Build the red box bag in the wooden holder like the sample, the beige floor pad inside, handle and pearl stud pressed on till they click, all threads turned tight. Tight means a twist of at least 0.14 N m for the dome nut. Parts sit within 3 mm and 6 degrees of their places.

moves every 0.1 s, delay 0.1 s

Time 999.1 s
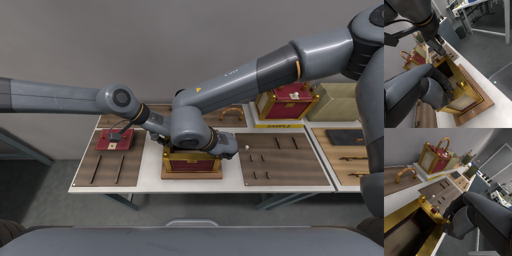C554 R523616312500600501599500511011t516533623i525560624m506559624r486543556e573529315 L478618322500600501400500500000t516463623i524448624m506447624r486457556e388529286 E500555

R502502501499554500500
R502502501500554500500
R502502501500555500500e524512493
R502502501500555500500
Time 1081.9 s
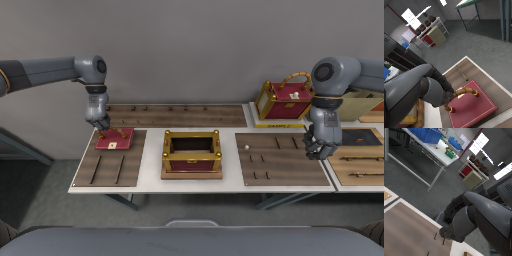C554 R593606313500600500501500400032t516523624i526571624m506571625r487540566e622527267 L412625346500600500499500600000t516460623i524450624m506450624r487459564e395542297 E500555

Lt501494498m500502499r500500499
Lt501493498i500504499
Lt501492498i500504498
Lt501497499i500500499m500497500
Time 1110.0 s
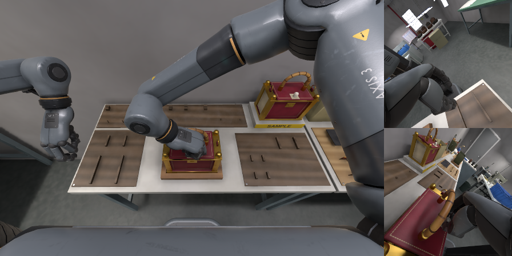C554 R499615312500600500600500493008t517536623i525560624m506559624r487540560e544519313 L408606311499600500499500600032t517477623i526429625m506429625r487459566e378527264 E500555

hold
Rt501506498m500498499r500501499
Rt501505499i500497499m500498499r500502499
Rt501504499i500498499
R500501500r500501500
R500503501r500500501
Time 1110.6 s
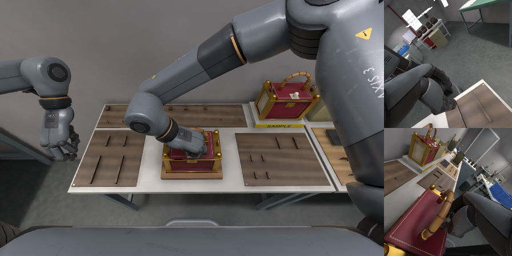C554 R500614312500600500600500492009t517535623i525560624m506560624r486543557e544519313 L408606311499600500499500600032t517477623i526429625m506429625r487459566e378527264 E500555

Rt501506498i500497499
Rt501507498i500496499
Rm500497499r500500499
Rt501508498i500495499m500496499
Rt501506498i500497499m500497499
R500500500500499500500t500502500i500499500m500499500r500500501
Rt500499500i500501500m500501500
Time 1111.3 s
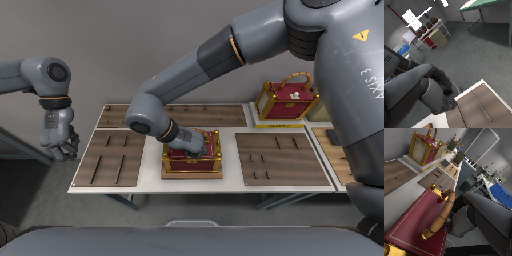C554 R500615313500600500600500492009t517535623i525560624m506560624r486543557e544519314 L408606311499600500499500600032t517477623i526429625m506429625r487459566e378527264 E500555

Rt500499500i500502500m500502500
Rt500498500i500502500m500502500
Rt500498500i500503500m500503500
R501498500t500494500i501505500m500506500r500499501
R501489500t500491500i501508500m500508500r500499504
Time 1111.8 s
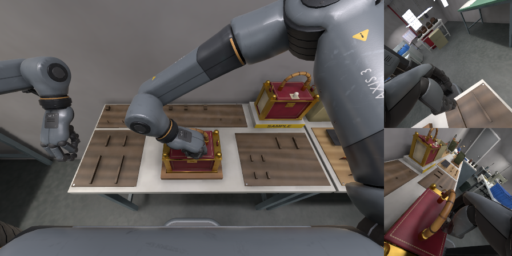C554 R500615313500600500600500493014t517533623i525563625m506563624r486543558e544519313 L408606311499600500499500600032t517477623i526429625m506429625r487459566e378527264 E500555

R502478500t500492500r500499505
R510466499500501500500r500499506
R522460497t500497500r500499505
R538467496m500501500
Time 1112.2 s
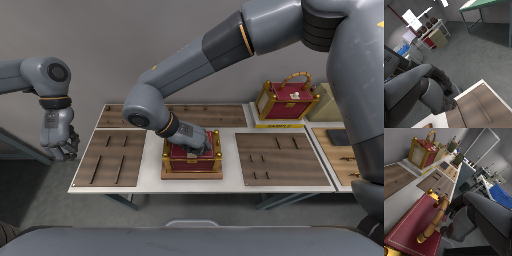C554 R502606313500600500600500493030t517524623i526571625m506570624r487541563e549514312 L408607311499600500499500600032t517477623i526429625m506429625r487459566e378527264 E500555

R552477496e549476484
R558483495r500500501e553481480
R559484495e556486476
R558484495
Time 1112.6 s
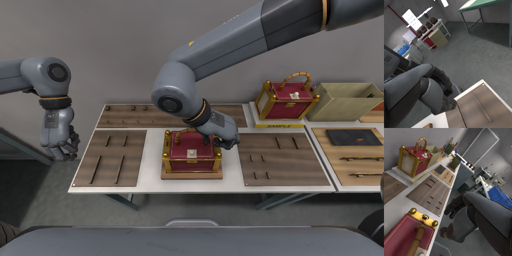C554 R521595311499600501600501493032t516522623i526571625m506571624r487540566e569504305 L408606311499600500499500600032t517477623i526429625m506429625r487459566e378527264 E500555

R558484495
R558485494500500498500
R558486495
R554493495
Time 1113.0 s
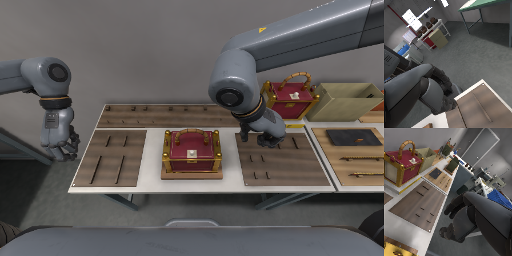C554 R546588309499600501600501493032t516522623i526571625m506571624r487540567e595502290 L408607311499600500499500600032t517477623i526429625m506429625r487459566e378527264 E500555

R547502496e537514459
R529512498e519509479
R512517500
R502513501
